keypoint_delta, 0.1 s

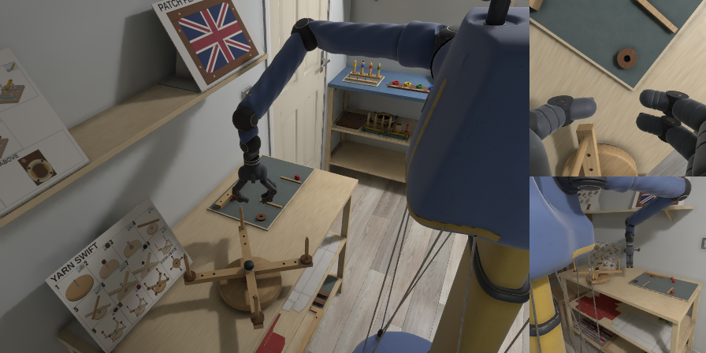R -79 970 1210, 1 100 0, 100 -1 4, 46, tips 0 -36 160, 15 33 160, -15 33 160. Base. Camera 1112, -2 58 82, 100 4 0

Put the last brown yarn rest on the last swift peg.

R509537522493499500502500503t500500500i500500500m500500500 B500500500
